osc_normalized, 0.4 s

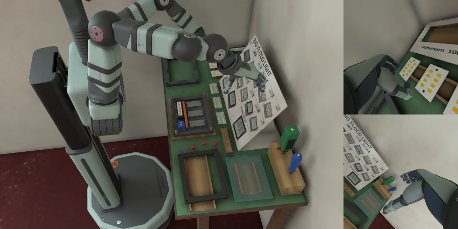R 496 -264 1223, 0 0 -100, 100 0 0, 81, tips 13 -10 103, 18 89 104, 3 90 105, -11 90 102. L 583 370 828, 14 -4 -99, -43 -90 -3, 31, tips 13 -9 91, 13 -70 92, 5 -36 63, -8 -34 55. Base. Camera 224 -844 1869, 6 64 -77, 98 -19 -8

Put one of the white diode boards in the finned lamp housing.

[0.002, -0.002, -0.001, 0.000, 0.000, 0.000, -1.00, 0.000, 0.000, 0.000, 0.000, 0.000, 0.000, 0.000, 0.000, 0.000, 0.000, 0.000, 0.000, 0.136, 0.116, -0.120, 0.001, -0.014, 0.332, 0.23, 0.000, 0.000, 0.000, 0.000, 0.000, 0.000, 0.000, 0.000, 0.000, 0.000, 0.000, 0.000, 0.000, 0.000, 0.000]
